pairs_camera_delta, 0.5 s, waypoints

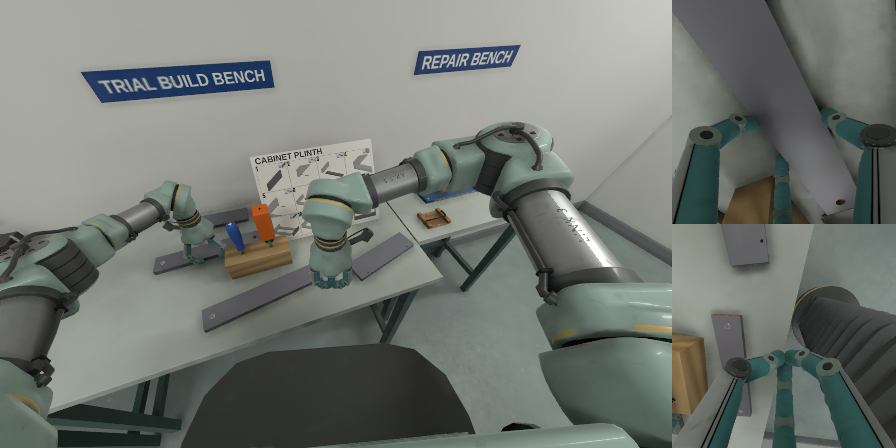R -11 135 529, 0 70 72, 1 72 -70, 0, tips 0 -7 146, 7 5 147, -6 5 147. L -420 97 754, 0 70 71, -38 -66 65, 68, tips 0 53 147, 31 -20 146, -30 -20 146. Base. Camera 622, 0 -70 -71

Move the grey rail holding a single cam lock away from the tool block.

R: position x=+0 y=+0 z=+0 thumb thumb_x=+0 thumb_y=+3 thumb_z=-1 index index_x=-6 index_y=-2 index_z=-3 middle middle_x=+5 middle_y=-2 middle_z=-2 | L: position x=-1 y=-16 z=-16 grip=-15 thumb thumb_x=+0 thumb_y=-17 thumb_z=-2 index index_x=-2 index_y=+11 index_z=-2 middle middle_x=+2 middle_y=+13 middle_z=-2 | base forward=+0 left=+0 turn_left=+0.0
